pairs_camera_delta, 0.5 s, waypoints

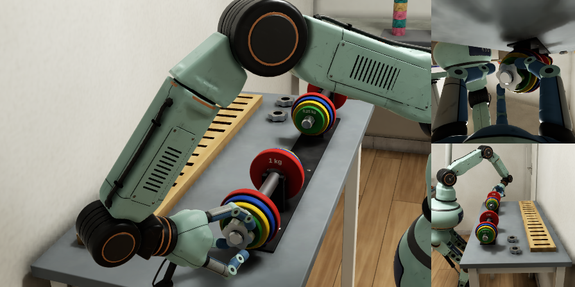R 37 166 976, 75 16 64, -28 -80 53, 46, tips 0 -24 143, 31 13 146, -33 13 146. Base. Camera 635, -6 -91 -42

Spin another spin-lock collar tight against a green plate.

position x=-1 y=-5 z=+3 rotation rx=+0.8 ry=-0.7 rz=+1.5 grip=-24 thumb thumb_x=+0 thumb_y=+9 thumb_z=-4 index index_x=-30 index_y=-11 index_z=-14 middle middle_x=+32 middle_y=-11 middle_z=-14 | base forward=+0 left=+0 turn_left=+0.0
